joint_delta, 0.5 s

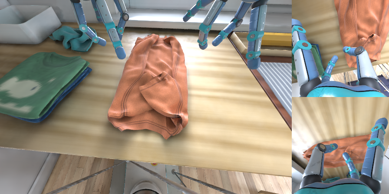R joints 72 50 -72 119 81 -83 -33, 377 -143 115, 0 7 -100, -44 90 6, 22, tips 0 -18 123, 93 0 111, 0 18 123, -96 0 108. L joints 86 41 -85 108 -93 73 21, 400 85 113, 0 -7 -100, 43 -90 6, 23, tips 0 18 123, 97 0 108, 0 -18 123, -96 0 109. Torso joints 399. Base. Head 0 56. Camera 148 0 238, 56 0 -83, 0 -100 0

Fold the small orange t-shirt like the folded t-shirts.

R497511498533495500482502t500499500i503500497m500501500r500500501 L496510503531495503564503t500501500i499500500m500499500r500500500 T501
